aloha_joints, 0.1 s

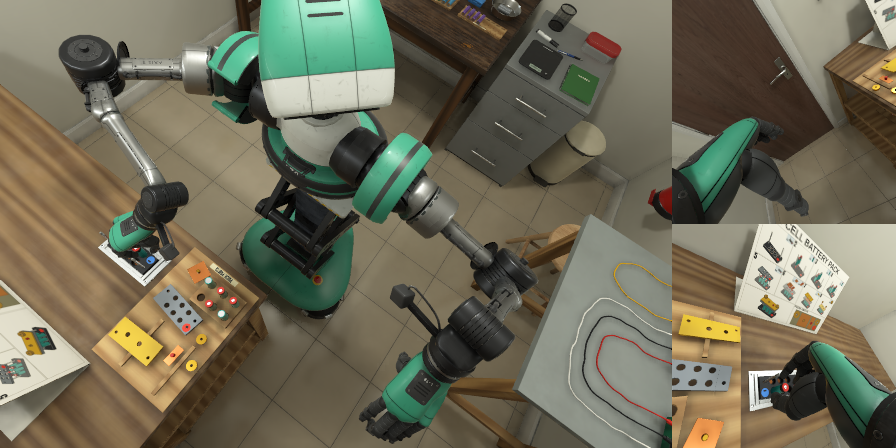R joints 105 49 -98 125 -122 98 -73, 461 -161 991, 0 -2 -100, 84 -55 1, 13, tips 16 27 124, 15 67 126, 6 44 72, -10 41 65, -21 39 58. L joints -2 79 50 119 86 -98 20, 385 411 1175, 0 0 -100, -100 0 0, 96, tips 15 12 123, 21 -106 124, 4 -106 125, -13 -107 122, -28 -104 102. Torso joints 261. Base. Camera 469 256 1798, -39 -13 -91, -59 80 14
[-0.032, 1.383, 0.879, 2.072, 1.495, -1.709, 0.356, 1.00, 0.015, 0.012, 0.123, 0.021, -0.106, 0.124, 0.004, -0.106, 0.125, -0.013, -0.107, 0.122, -0.028, -0.104, 0.102, 1.825, 0.851, -1.706, 2.175, -2.128, 1.714, -1.274, 0.14, 0.016, 0.027, 0.124, 0.015, 0.067, 0.126, 0.006, 0.044, 0.072, -0.010, 0.041, 0.065, -0.021, 0.039, 0.058, 0.261, 0.000, 0.000, 0.000]

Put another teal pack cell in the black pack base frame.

[-0.031, 1.382, 0.880, 2.073, 1.496, -1.710, 0.357, 1.00, 0.015, 0.012, 0.123, 0.021, -0.106, 0.124, 0.004, -0.106, 0.125, -0.013, -0.107, 0.122, -0.028, -0.104, 0.102, 1.827, 0.634, -1.708, 2.075, -2.062, 1.788, -1.114, 0.14, 0.016, 0.028, 0.124, 0.015, 0.066, 0.125, 0.006, 0.044, 0.074, -0.010, 0.041, 0.065, -0.021, 0.039, 0.059, 0.261, 0.000, 0.000, 0.000]
